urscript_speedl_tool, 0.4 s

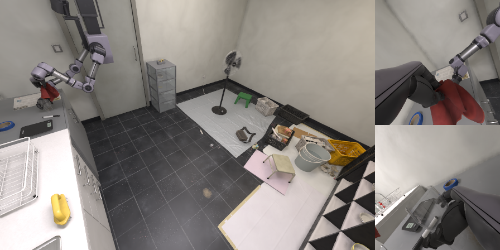R -1354 862 1190, 63 31 -71, -75 0 -66, 83, tips 15 -2 124, 25 96 126, 5 97 125, -15 97 122, -38 95 107. L -1235 648 1172, -22 96 18, 85 28 -44, 0, tips 16 -38 125, 21 -55 127, 5 -52 126, -11 -47 122, -28 -49 110. Base. Camera 1747, 4 66 75, 100 -6 0

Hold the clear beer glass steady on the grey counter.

speedl(in_tool([0.000, 0.000, 0.000, 0.00, 0.00, 0.00]), a=5) # right
rq_move(70) # right
set_thumb([0.000, 0.017, 0.000]) # right
set_index([-0.001, -0.013, 0.000]) # right
set_middle([0.000, -0.016, 0.000]) # right
set_ring([0.001, -0.016, 0.000]) # right
set_little([0.003, -0.015, 0.004]) # right
speedl(in_tool([0.000, 0.000, 0.000, 0.00, 0.00, 0.00]), a=5) # left
rq_move(255) # left
set_thumb([0.000, 0.000, 0.000]) # left
set_index([0.000, 0.000, 0.000]) # left
set_middle([0.000, 0.000, 0.000]) # left
set_ring([0.000, 0.000, 0.000]) # left
set_little([0.000, 0.000, 0.000]) # left
set_base([0.000, 0.000, 0.000])
